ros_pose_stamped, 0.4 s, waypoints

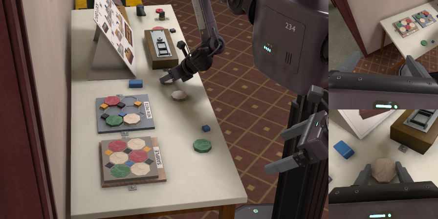R 173 -520 874, 20 -74 -64, -97 -26 0, 57. L 496 370 1249, 37 -64 -68, -86 -51 1, 110. Base. Camera 1148 917 1920, -46 -68 -57, -83 55 0
right_pose: {position: {x: 0.1732, y: -0.5196, z: 0.8739}, orientation: {x: 0.719, y: -0.552, z: 0.337, w: 0.255}}
right_gripper: {position: 0.0572}
left_pose: {position: {x: 0.4957, y: 0.3701, z: 1.2487}, orientation: {x: 0.798, y: -0.449, z: 0.347, w: 0.203}}
left_gripper: {position: 0.1100}
base: {forward: 0.0000, left: 0.0000, turn_left: 0.000}

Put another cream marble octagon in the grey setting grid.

right_pose: {position: {x: 0.1748, y: -0.5192, z: 0.8894}, orientation: {x: 0.719, y: -0.550, z: 0.337, w: 0.258}}
right_gripper: {position: 0.0491}
left_pose: {position: {x: 0.4957, y: 0.3704, z: 1.2484}, orientation: {x: 0.798, y: -0.449, z: 0.347, w: 0.203}}
base: {forward: 0.0002, left: 0.0005, turn_left: 0.000}
